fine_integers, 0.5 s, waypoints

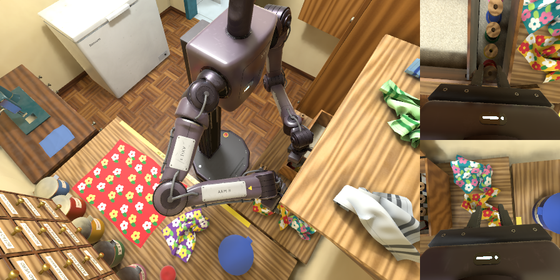R 488 -257 1014, 50 0 -87, 0 -100 0, 37. L 460 -15 958, 27 0 -96, 0 -100 0, 27. Base. Camera 341 -485 1879, -28 31 -91, 79 62 -4
48781,-25729,101433,-30338,0,-8158,3683,46011,-1534,95805,-31114,6,-4332,2706,0,0,0

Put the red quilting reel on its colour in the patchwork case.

48784,-25735,101430,-30336,3,-8155,3683,45995,-1589,94479,-31117,4,-4330,2324,1,0,0
